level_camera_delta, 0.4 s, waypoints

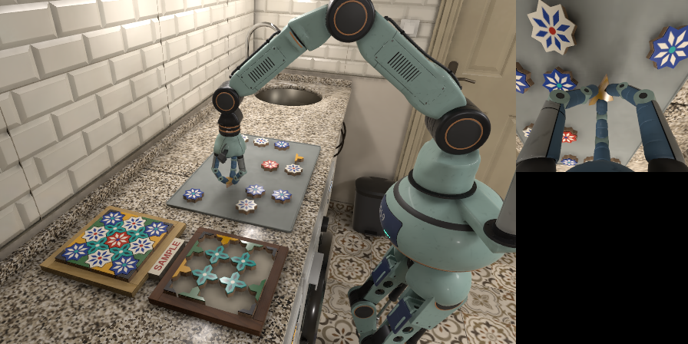R -67 549 885, 1 100 0, -77 1 64, 16, tips 0 -15 146, 15 8 146, -14 8 146. Base. Camera 596, 1 51 86, 100 -3 0

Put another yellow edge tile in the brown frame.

R520480420500489500485t500507497i491495495m509496495 B499501500
